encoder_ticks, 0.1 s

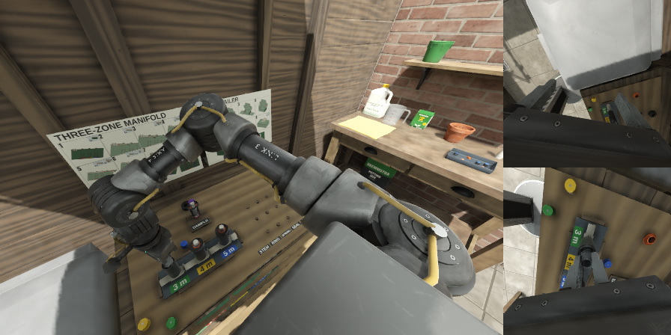R joints 100 -2 -113 100 -65 7 77, 450 2 151, 0 1 -100, 91 42 0, 18. L joints 141 46 -132 121 -72 27 -151, 440 355 346, 0 0 -100, 80 -60 0, 110. Torso joints 816. Base. Camera 115 -56 692, 58 -51 -64, -66 -75 0
3191,2023,767,3184,1305,2123,2921,18,3648,2576,550,3421,1231,2356,333,110,816,0,0,2048

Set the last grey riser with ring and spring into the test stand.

3187,2017,747,3181,1324,2116,2923,12,3649,2576,550,3422,1231,2357,333,110,816,0,0,2048
